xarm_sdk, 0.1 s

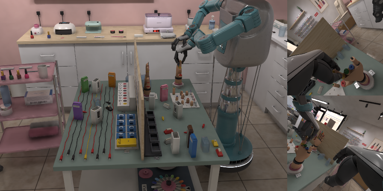R 385 -196 207, 28 36 -89, 84 36 41, 58, tips 15 10 124, 21 83 125, 4 83 125. L 403 19 194, 4 5 -100, -100 -1 -5, 9, tips 16 -33 124, 21 -55 126, 4 -59 126. Base. Camera 765 1960 921, -5 -89 -45, -100 5 0
right.set_servo_cartesian([385.0, -195.7, 206.7, 155.4, -11.7, 118.4])
right.set_gripper_position(517)
right.move_thumb(14.8, 10.0, 124.2)
right.move_index(21.2, 83.3, 125.5)
right.move_middle(3.6, 83.5, 125.2)
left.set_servo_cartesian([403.0, 19.4, 193.5, -177.4, 2.6, -89.6])
left.set_gripper_position(78)
left.move_thumb(16.3, -33.3, 124.2)
left.move_index(21.4, -55.4, 125.9)
left.move_middle(3.7, -59.0, 125.5)
base.move(0.0, 0.0, 0.0)

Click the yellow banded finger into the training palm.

right.set_gripper_position(518)
right.move_thumb(14.8, 10.1, 124.2)
right.move_index(21.2, 83.1, 125.5)
right.move_middle(3.6, 82.8, 125.2)
left.set_servo_cartesian([403.0, 19.4, 193.3, -177.4, 2.6, -89.6])
left.set_gripper_position(93)
left.move_thumb(16.3, -32.2, 124.3)
left.move_index(21.3, -56.9, 125.9)
left.move_middle(3.6, -59.9, 125.6)
